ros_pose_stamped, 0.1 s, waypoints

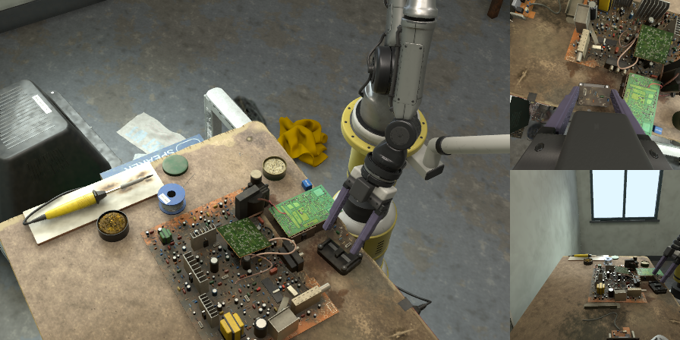R 207 159 70, 47 9 -88, 20 -98 0, 61. Camera 762 723 1177, -34 -54 -77, -86 50 3
pose: {position: {x: 0.2074, y: 0.1591, z: 0.0703}, orientation: {x: -0.964, y: -0.096, z: -0.248, w: 0.024}}
gripper: {position: 0.0607}

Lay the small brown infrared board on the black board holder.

pose: {position: {x: 0.2074, y: 0.1591, z: 0.0553}, orientation: {x: -0.963, y: -0.095, z: -0.250, w: 0.023}}
gripper: {position: 0.0508}
